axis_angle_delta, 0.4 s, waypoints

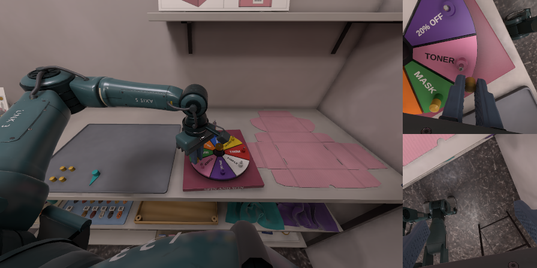R 353 -398 1052, 0 0 -100, 0 -100 0, 110. L 388 117 948, 0 0 -100, -87 49 0, 14. Base. Head 16 40. Camera 111 23 1299, 74 21 -64, 27 -96 0

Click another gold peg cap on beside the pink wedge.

right position: 0.0 0.0 0.0
left position: 0.7 -1.7 -0.2; rotation: -0.69 -0.72 -0.05 0.3; gripper: 0.0
base: 0.1 0.0 0.0
